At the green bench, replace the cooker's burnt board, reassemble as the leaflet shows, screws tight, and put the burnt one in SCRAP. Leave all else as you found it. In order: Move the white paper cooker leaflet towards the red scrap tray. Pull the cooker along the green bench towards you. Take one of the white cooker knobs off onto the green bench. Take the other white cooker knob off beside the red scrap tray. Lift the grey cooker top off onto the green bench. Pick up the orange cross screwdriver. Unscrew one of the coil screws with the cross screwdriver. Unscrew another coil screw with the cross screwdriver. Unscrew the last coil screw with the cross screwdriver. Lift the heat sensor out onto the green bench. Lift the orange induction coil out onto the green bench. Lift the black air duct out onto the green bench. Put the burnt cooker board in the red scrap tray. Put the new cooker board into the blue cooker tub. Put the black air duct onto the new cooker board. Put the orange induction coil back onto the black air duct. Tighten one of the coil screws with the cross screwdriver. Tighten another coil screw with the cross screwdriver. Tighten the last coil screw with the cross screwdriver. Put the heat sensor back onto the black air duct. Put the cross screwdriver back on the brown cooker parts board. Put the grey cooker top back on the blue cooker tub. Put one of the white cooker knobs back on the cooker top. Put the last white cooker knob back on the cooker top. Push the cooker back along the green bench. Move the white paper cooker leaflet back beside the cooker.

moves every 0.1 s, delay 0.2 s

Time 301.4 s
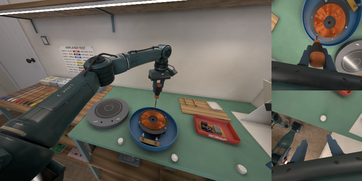C531 R601579280500600500594500534054e632542214 L530570365500600500401500485029e468526324

hold
hold
hold
L500498501
L500495501500497500500
L499494500501476500500e500493499
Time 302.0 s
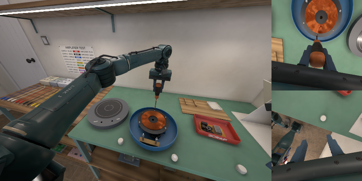C531 R601579280500600500594500534054e632542214 L530570365500600499404500527029e469528324

L499496500501454501500e500494498
L498498500500442500500e499495500
L499499499500440500500
L498500499500440500500
L499500499501440500500e498496500
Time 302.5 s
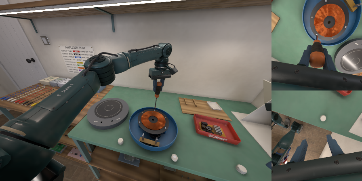C531 R601579280500600500594500534054e632542214 L530569365500600500412500453029e468525323

L499500499500440500500
L500499499500440500500
L500500499500439500500e500496499
L500500499501439501500
L500499498501440500500
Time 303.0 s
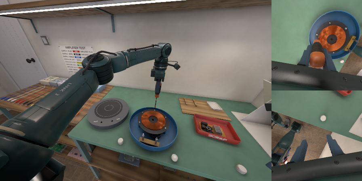C531 R601579280500600500594500534054e632542214 L529569365500600500501500400029e467524323

L500500498500440500500e499496499
L500500499500439500500
L501500499501440500500
L502500499501440500500e502495498
L501499500501440500500
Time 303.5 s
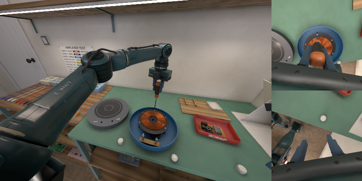C531 R601579280500600500594500534054e632542214 L530569364500600500589500455029e467522323

L502499500500440500500
L502500500500440500500e503497497
L501500501501439500500
L501499501501439500500
L501501501501440500500e502496497
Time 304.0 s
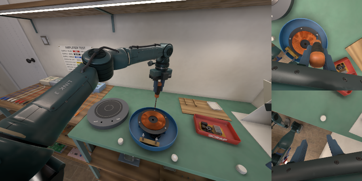C531 R601579280500600500594500534054e632542214 L530569364499600500582500558029e469520321

L500502501501443500500
L500501501501463500500
L500500500
L500500500500498500500
hold
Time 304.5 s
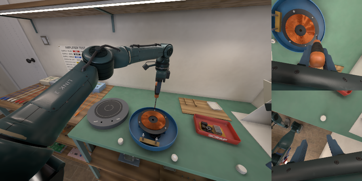C531 R601579280500600500594500534054e632542214 L531569364500600500520500598029e470519321

hold
L500503499
L500506499500504500500
L500506500499524500500
L499503500499546500500e498503501
L499503499500558500500
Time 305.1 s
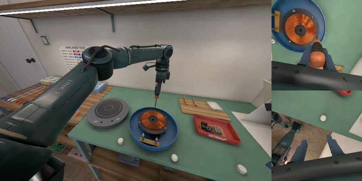C531 R601579280500600500594500534054e632542214 L531570364500600500525500597029e469519321

L499503499500561500500
L498503500499561500500e498504503
L498503501499562500500
L498503500499561500500
L499503500500560501500e499504502
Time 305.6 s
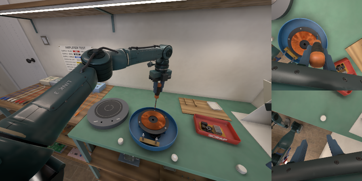C531 R601579280500600500594500534054e632542214 L530570364501600500599499517029e468521322

L499503501500561501500
L498503502499561500500
L498503502499561500500e499505502
L499503502499561500500
L499503501500561500500
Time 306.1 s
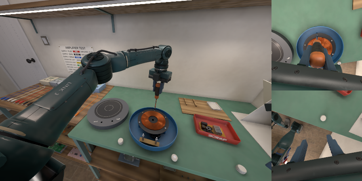C531 R601579280500600500594500534054e633542214 L530571364501600500561499421029e467524323

L499503502500561500500e500503501
L500503502500561500500
L501503502500560501500
L501503502500561501500
L500503502500559500500e501502501
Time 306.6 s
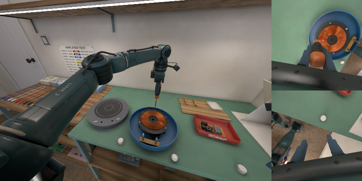C531 R601579280500600500594500534054e632542214 L530570365500600500459500409029e467525324

L500503501500546500500
L500503501500531500500
L500500500500498500500
L500500500500488500500
hold
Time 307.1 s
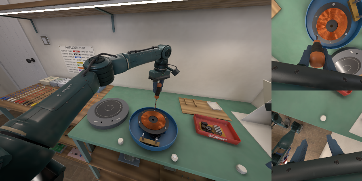C531 R601579280500600500594500534054e632542214 L530570365501600500411500453029e468526324

hold
hold
L500501500500511500500
L501502500500521500500
L501503500500526500500
L502503500500525501500e502499498
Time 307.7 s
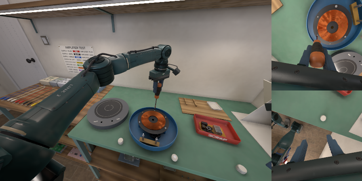C531 R601579280500600500594500534054e632542214 L530570365501600500412500452029e468527324

L501503500500518501500
hold
L500502500500499500500
L500501500500494500500
L500500500500494500500
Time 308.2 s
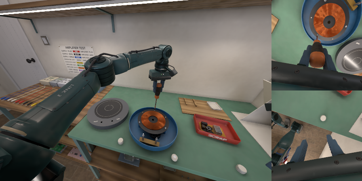C531 R601579280500600500594500534054e632542214 L530571365500600500403500476029e469526323

hold
L500496500
L500490500
L500486500
L501486498500496500500
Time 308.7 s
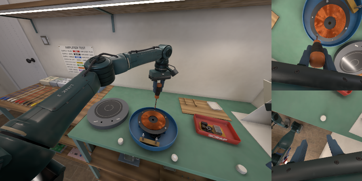C531 R601579280500600500594501534054e632542214 L530570365500600500405500470029e469525323

L502489493500478500500
L503492487501458500500
L503495483501447500500e492491500
L503497482500444500500e492490499
L503498482500444500500e494492499
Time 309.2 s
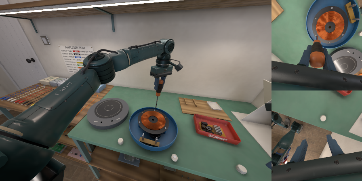C531 R601579280500600500594500534054e632542214 L531564361500600500424500435029e467522322

R500500500 L503498482500443500500e495493499
L503498482500442500500e495492498
L504498482500443500500e497492498
L504498482500443500500e497491497
L504498482500443500500e496489496
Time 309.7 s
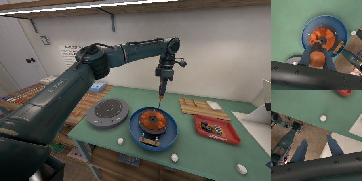C531 R601579280500600500594501534054e632541214 L533563353500600500506500400029e465518322

L503498482500443500500e497489496
L503498482501442500500e498488496
L504498482501443500500e498489495
L504497481500443500500e500488494
L504498482500443500500e500486492
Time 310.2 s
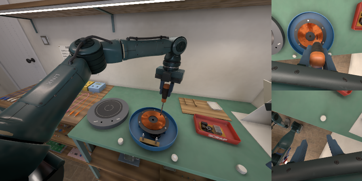C531 R601579280500600500594500534054e632542214 L535562343500600500589500454029e464513320

L503497482501444500500e500484491
L503497482501443500500e500484491
L503498483500446500500e501486491
L502499489500466499500
L501499496500487500500
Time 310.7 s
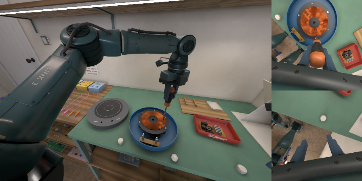C531 R601579280500600500594500534054e632542214 L537561333500600500580500560029e464504315

hold
L500500500500500500500
hold
hold
L504511496
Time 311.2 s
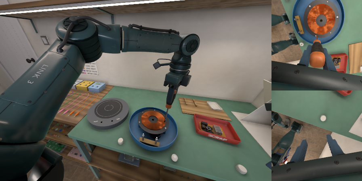C531 R601579280500600500594500534054e632541214 L537561331500600500566500575029e464503314

L507521492
L506521493
L502512497
L500507500
L500506500500504500500
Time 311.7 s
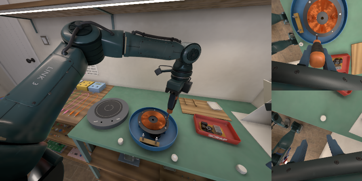C531 R601579280500600500594501534054e632541214 L539568328500600500566500575029e466506316

L500506500500524500500e499505503
L499505499499546500500e497509506
L499504500499558500500e496513508
L499504500499561500500e496514508
L499504500499561500500e497514508
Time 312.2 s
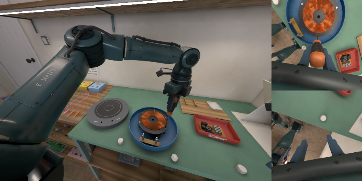C531 R601579280500600500594500534054e633542214 L539570328500600500592500540029e465509318

L499504500499562500500e497513507
L499504501499562500500e497512506
L499504501499560500500e497513506
L499504501499561500500e498513506
L499504501499561500500e499512505
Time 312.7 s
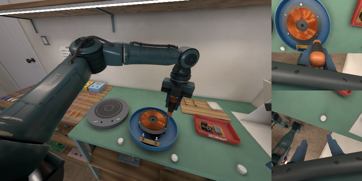C531 R601579280500600500594500534054e633542214 L539570328500600500584500446029e464514320

L500504501499561500500e499510504
L500503501499561500500
L500503502499561500500
L500503502499561500500
L500503501499561500500e500509503
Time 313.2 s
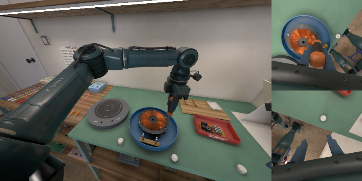C531 R601579280500600500594500534054e632542214 L538570329500600500481500402029e464520323

L501503501500560500500
L501503501500561500500
L501503501500561500500e502508502
L501503501499562500500
L502503500500560500500e502506501
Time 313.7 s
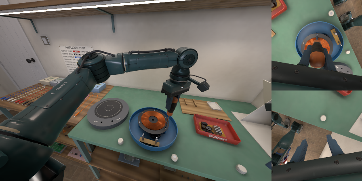C531 R601579280500600500594500534054e632542214 L539570329500600500404500472029e464525324

L502503500500560500500
L501503500500557500500
L501503501500536500500
L500503501500515500500
hold
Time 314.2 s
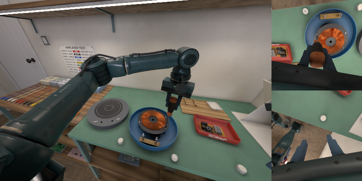C531 R601579280500600500594500534054e632542214 L539570329500600500427500568029e466528325

hold
hold
L500499501e499496499
L500496501500496500500e499495499
L500495501500476500500e499492498
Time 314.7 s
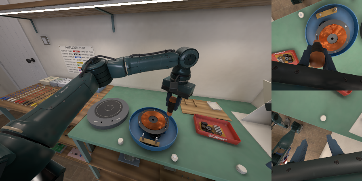C531 R601579280500600500594500534054e632542214 L539570329500600500431500572029e466528325

L499497500501454500500
L499498500501442500500
L499499500501440500500e498494499
L499500500500440500500
L499500500500440500500e498492498
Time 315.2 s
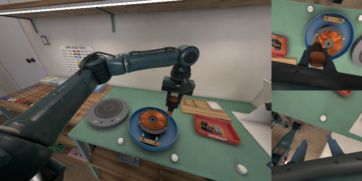C531 R601579280500600500594501534054e632541214 L539568329500600500403500525029e465525324

L499499499500439500500
L498499499501439500500e498489497
L499500499500440500500
L499500499500440500500
L500500499500440500500e499491497
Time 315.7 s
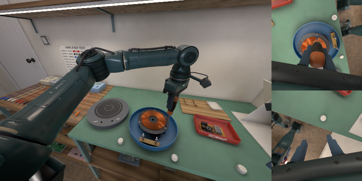C531 R601579280500600500594500534054e632541214 L538568329500600500441500419029e464520323

L500500499501440500500
L500499498501439500500
L501500498500439500500e500490496
L501500499500439500500
L501500500500440500500e501488494
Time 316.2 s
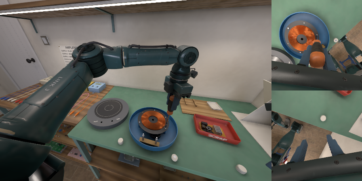C531 R601579280500600500594500534054e632541214 L538569329500600500534500406029e464517322

L501500499501439500500
L501499499501440500500
L501499499500441500500e502488494
L501500501500440500500
L501501501501440500500
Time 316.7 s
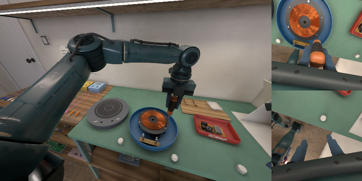C531 R601579280500600500594500534054e632541214 L539569328500600500600500499029e465510318

L501502501501443500500e503489492
L501504500501464500500
L500506500500490500500
L499505500500522500500
L499504500499546500500e496511507
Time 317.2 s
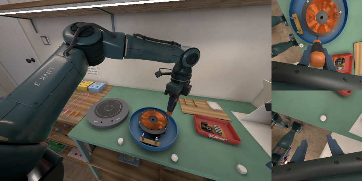C531 R601579280500600500594500534054e632541214 L540570328500600500567500575029e466506316

L499504500499559500500e496513508
L499504500499562500500e496513508
L499504500499562500500e496514508
L499504500499561500500e496513507
L499504501499562500500e497514507
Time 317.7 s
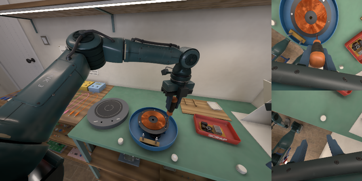C531 R601579280500600500594500534054e632542214 L539570328500600500600500499029e465511319

L499504501499561500500e497512506
L499504501499562500500e498513506
L499504501499562500500e498514506
L499504501499562500500e498512505
L500504502499562500500e499511504
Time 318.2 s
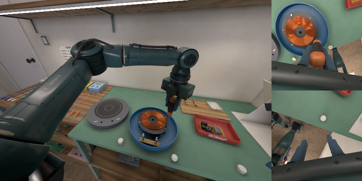C531 R601579280500600500594500534054e633542214 L539570329500600500545500411029e464517322

L500504502499561500500e500511504
L500504501499562500500e500511504
L500504501500562500500e500512504
L501504501500562500500e501511503
L501504502499561500500e501508502
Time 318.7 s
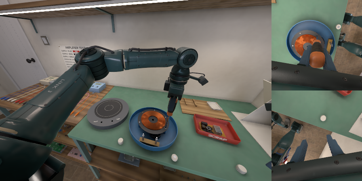C531 R601579280500600500594500534054e632542214 L539570329500600500451500413029e464521323

L501504501499561500500
L501504501500561500500
L501504500500561500500
L501504501499562500500e501508502
L501503501499558500500e501504501
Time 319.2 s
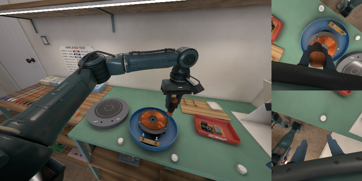C531 R601579280500600500594500534054e632541214 L539570329500600500400500504029e465525324

L501500500500537500500
L500496500500511500500
L500495501500479500500
L499496501501455500500
L499499500501443500500e498491498
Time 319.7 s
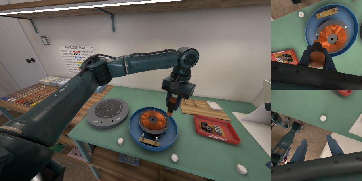C531 R601579280500600500594501534054e632542214 L539569329500600500427500568029e465526324

L498499500501441500500
L498499500500439500500
L499500500500439500500e498493498
L499500500500440500500
L499499499501440500500
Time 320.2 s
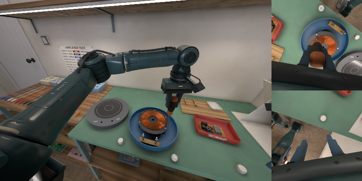C531 R601579280500600500594500534054e632542214 L539569329500600500404500471029e464522323

L499500499501440500500e498492498
L499500499500440500500
L500500498500439500500e499491497
L500500498500440500500
L500500499501440500500e500488495
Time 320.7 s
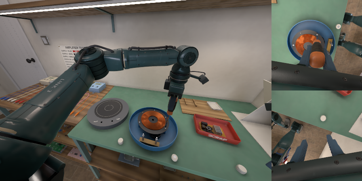C531 R601579280500600500594500534054e632542214 L538569329500600500481500402029e464519322

L501500499501440500500
L501499499500439500500
L501499499500440500500e501489495
L501500500501440500500
L501500499501440500500e502487493
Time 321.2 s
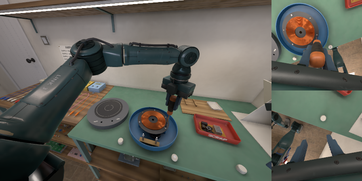C531 R601579280500600500594501534054e632541214 L539569328500600500571500430029e464514321

L501500499500440500500
L501499500501440500500e502487492
L501501501501439500500
L501501501501443500500e503488492
L501501501500464499500
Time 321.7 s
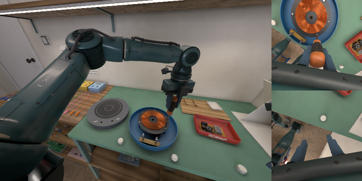C531 R601579280500600500594500534054e632541214 L539569328500600500591500540029e466507316

L500500500500486499500
hold
hold
hold
hold
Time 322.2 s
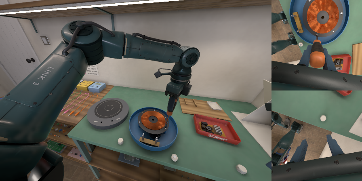C531 R601579280500600500594500534054e632541214 L539569328501600500566500575029e466505315

hold
L501500500
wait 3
L500503500
L500507500500504500500
L500506499500524500500
